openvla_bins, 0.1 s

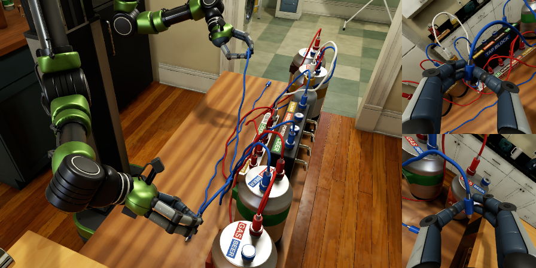R -17 172 619, 88 46 13, 5 18 -98, 11, tips 0 -14 143, 12 14 146, -12 13 146. L 159 -281 1074, 73 62 -28, -66 75 -3, 11, tips 0 15 142, 12 -13 146, -12 -13 146. Base. Camera 747, 0 -78 -63

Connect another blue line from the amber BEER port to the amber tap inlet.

134 125 121 134 140 123 0 128 128 128 128 128 128 128 128 128 135 139 110 114 126 128 0 128 128 128 128 128 128 128 128 128 128 128 128
